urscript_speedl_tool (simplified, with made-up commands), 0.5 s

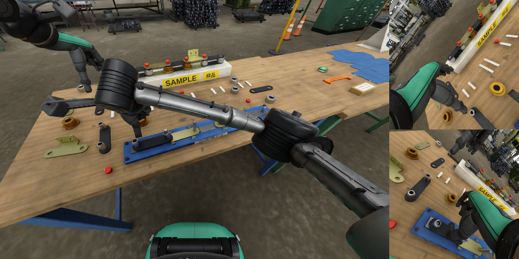R -180 306 269, -4 100 -1, -37 -1 93, 30, tips 16 16 107, 16 78 108, 6 44 74, -9 40 66, -22 39 59. L -307 208 388, -2 100 2, 0 2 -100, 96, tips 15 12 123, 21 -106 124, 4 -106 125, -13 -107 122, -28 -104 102. Base. Head 0 40. Camera 391, 0 77 64, 100 0 0

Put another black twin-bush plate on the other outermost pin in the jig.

right: speedl(in_tool([0.001, 0.000, 0.000, 0.00, 0.00, 0.00]), a=5)
right: rq_move(177)
right: set_thumb([0.000, 0.000, 0.000])
right: set_index([0.000, 0.000, 0.000])
right: set_middle([0.000, 0.000, 0.000])
right: set_ring([0.000, 0.000, 0.000])
right: set_little([0.000, 0.000, 0.000])
left: speedl(in_tool([-0.001, 0.000, 0.000, 0.00, 0.00, 0.00]), a=5)
left: rq_move(0)
left: set_thumb([0.000, 0.000, 0.000])
left: set_index([0.000, 0.000, 0.000])
left: set_middle([0.000, 0.000, 0.000])
left: set_ring([0.000, 0.000, 0.000])
left: set_little([0.000, 0.000, 0.000])
set_base([0.103, 0.207, 0.006])
set_head([0.00, 0.00])
